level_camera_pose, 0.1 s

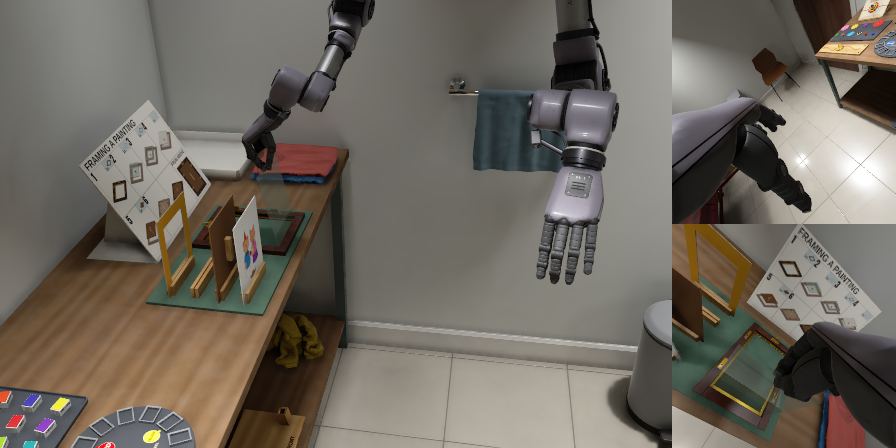R -205 791 1632, 16 99 1, -97 15 20, 0, tips 15 40 123, 21 51 125, 5 51 124, -12 43 56, -28 40 51. L 320 642 972, 0 100 0, 42 0 91, 96, tips 15 12 123, 26 -105 124, 5 -106 125, -16 -106 122, -40 -102 103. Base. Camera 996, -2 51 86, 100 4 0
R449698658516599501403515520000t500500500i500500500m500500500r500500500l500500500 L580661493500600500542500591096t500500500i500500500m500500500r500500500l500500500 B500500500

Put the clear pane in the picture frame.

R448698658516599501403515520000t504519492i499487494m500493496
